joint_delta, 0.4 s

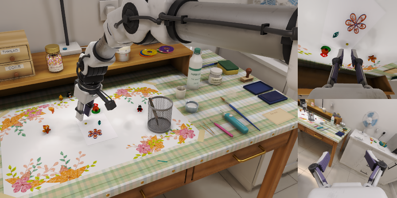R joints 110 41 82 72 -73 4, 617 -357 257, 50 85 -17, 83 -41 38, 96. L joints 85 55 41 -4 -29 22, 439 833 43, 9 30 -95, -95 30 1, 22. Torso joints 731. Camera -208 397 589, 80 26 -54, 32 -95 3

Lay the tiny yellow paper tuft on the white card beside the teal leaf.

L769583686060484763500
